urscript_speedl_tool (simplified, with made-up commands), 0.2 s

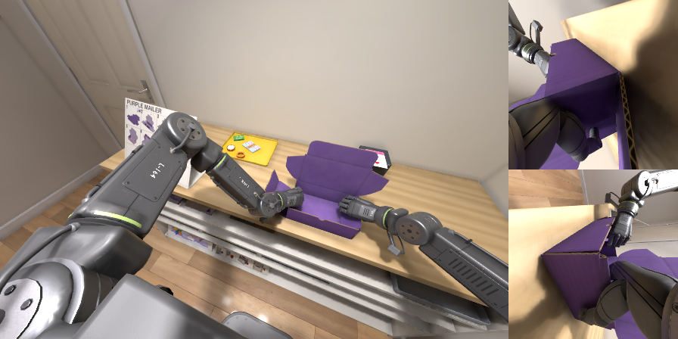R 344 528 333, 22 77 60, -92 -4 39, 37, tips 12 17 104, 17 68 106, 4 65 105, -10 63 102, -23 65 92. L 155 529 413, 23 46 86, -97 0 26, 0, tips 13 -31 91, 16 -42 92, 5 -38 52, -8 -36 47, -18 -35 43. Base. Camera 568, 0 70 72, 100 0 0

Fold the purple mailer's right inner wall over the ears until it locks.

right: speedl(in_tool([-0.002, -0.017, -0.007, -0.24, 0.00, 0.16]), a=5)
right: rq_move(168)
right: set_thumb([0.000, 0.008, -0.002])
right: set_index([0.000, -0.010, -0.002])
right: set_middle([0.000, -0.010, -0.003])
right: set_ring([0.000, -0.010, 0.000])
right: set_little([0.000, -0.010, 0.000])
left: speedl(in_tool([0.000, 0.001, 0.001, 0.00, 0.00, 0.00]), a=5)
left: rq_move(255)
left: set_thumb([0.000, 0.000, 0.000])
left: set_index([0.000, 0.000, 0.000])
left: set_middle([0.000, 0.000, 0.000])
left: set_ring([0.000, 0.000, 0.000])
left: set_little([0.000, 0.000, 0.000])
set_base([0.000, 0.000, 0.00])
